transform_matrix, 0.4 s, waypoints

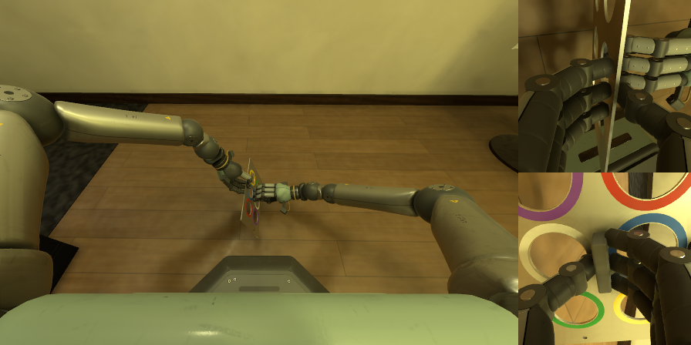R 517 5 148, 8 95 -30, 5 30 95, 6, tips 0 -14 144, 23 9 146, 0 9 146, -23 10 146. L 518 59 222, -4 -45 -89, -7 -89 46, 0, tips 0 16 143, 23 -1 145, 0 -1 145, -23 0 145. Base. Head 0 52. Camera 129 0 809, 62 0 -79, 0 -100 0
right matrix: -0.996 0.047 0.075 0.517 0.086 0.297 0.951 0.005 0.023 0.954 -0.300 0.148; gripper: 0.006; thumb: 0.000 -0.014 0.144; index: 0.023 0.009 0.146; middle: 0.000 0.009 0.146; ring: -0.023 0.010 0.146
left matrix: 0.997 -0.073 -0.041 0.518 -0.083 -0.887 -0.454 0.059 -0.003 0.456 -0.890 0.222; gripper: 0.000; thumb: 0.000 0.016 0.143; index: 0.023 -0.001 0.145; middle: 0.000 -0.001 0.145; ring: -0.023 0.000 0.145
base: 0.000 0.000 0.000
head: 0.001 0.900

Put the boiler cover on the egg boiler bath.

right matrix: -0.996 0.047 0.075 0.518 0.086 0.297 0.951 0.006 0.022 0.954 -0.300 0.149; gripper: 0.000; thumb: 0.000 0.018 0.125; index: 0.023 -0.009 0.137; middle: 0.000 -0.008 0.138; ring: -0.023 -0.009 0.138
left matrix: 0.997 -0.072 -0.041 0.519 -0.083 -0.888 -0.453 0.059 -0.004 0.455 -0.890 0.223; gripper: 0.004; thumb: 0.000 0.020 0.143; index: 0.023 -0.005 0.145; middle: 0.000 -0.004 0.145; ring: -0.023 -0.004 0.145
head: -0.001 0.900
